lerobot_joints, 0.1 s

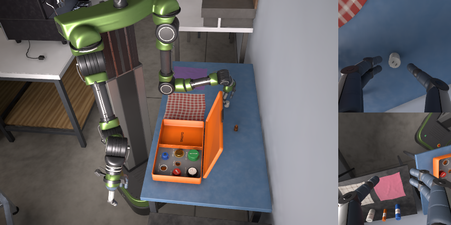R joints 18 27 111 157 103 25, 562 -420 281, 0 0 -100, -57 82 0, 66, tips 0 -42 145, 12 41 147, -12 40 146. L joints 47 -9 116 -29 -79 -134, 291 522 59, 0 0 -100, -9 100 0, 54, tips 0 36 145, 12 -35 146, -12 -35 147. Torso joints 673. Base. Camera 1193 -591 1334, -58 41 -70, 61 79 -5
{"right_j1.pos": 17.9, "right_j2.pos": 26.7, "right_j3.pos": 111.2, "right_j4.pos": 156.6, "right_j5.pos": 102.8, "right_j6.pos": 25.0, "right_grip.pos": 52, "right_thumb_x.pos": 0.0, "right_thumb_y.pos": -42.4, "right_thumb_z.pos": 145.5, "right_index_x.pos": 11.5, "right_index_y.pos": 41.0, "right_index_z.pos": 146.6, "right_middle_x.pos": -11.5, "right_middle_y.pos": 40.2, "right_middle_z.pos": 146.1, "left_j1.pos": 46.9, "left_j2.pos": -9.1, "left_j3.pos": 116.2, "left_j4.pos": -29.1, "left_j5.pos": -79.3, "left_j6.pos": -133.7, "left_grip.pos": 43, "left_thumb_x.pos": 0.0, "left_thumb_y.pos": 35.8, "left_thumb_z.pos": 145.0, "left_index_x.pos": 11.5, "left_index_y.pos": -34.7, "left_index_z.pos": 146.4, "left_middle_x.pos": -11.5, "left_middle_y.pos": -35.1, "left_middle_z.pos": 146.6, "t1.pos": 672.8, "forward.pos": 0.0, "left.pos": 0.0, "turn_left.pos": 0.0}

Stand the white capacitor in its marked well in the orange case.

{"right_j1.pos": 17.9, "right_j2.pos": 26.7, "right_j3.pos": 111.2, "right_j4.pos": 156.6, "right_j5.pos": 102.8, "right_j6.pos": 25.0, "right_grip.pos": 52, "right_thumb_x.pos": 0.0, "right_thumb_y.pos": -42.2, "right_thumb_z.pos": 145.5, "right_index_x.pos": 11.5, "right_index_y.pos": 41.5, "right_index_z.pos": 146.6, "right_middle_x.pos": -11.5, "right_middle_y.pos": 40.6, "right_middle_z.pos": 146.1, "left_j1.pos": 47.0, "left_j2.pos": -9.6, "left_j3.pos": 113.3, "left_j4.pos": -29.4, "left_j5.pos": -76.3, "left_j6.pos": -132.1, "left_grip.pos": 35, "left_thumb_x.pos": 0.0, "left_thumb_y.pos": 31.9, "left_thumb_z.pos": 145.0, "left_index_x.pos": 11.5, "left_index_y.pos": -29.6, "left_index_z.pos": 146.4, "left_middle_x.pos": -11.5, "left_middle_y.pos": -30.1, "left_middle_z.pos": 146.6, "t1.pos": 672.8, "forward.pos": 0.0, "left.pos": 0.0, "turn_left.pos": 0.0}
